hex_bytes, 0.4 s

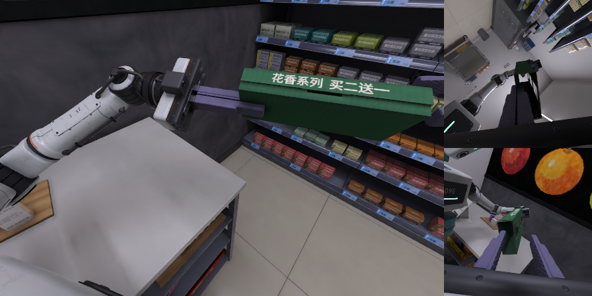R 289 111 221, -97 10 23, 20 -28 94, 53. L 59 144 262, 94 0 -33, 28 -52 80, 1. Base. Head 19 42. Camera 518, 0 67 74, 100 0 0

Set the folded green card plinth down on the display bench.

8858A881B9E56B4C1B3FB8427DD7FC7FE805893FF4800800800800800
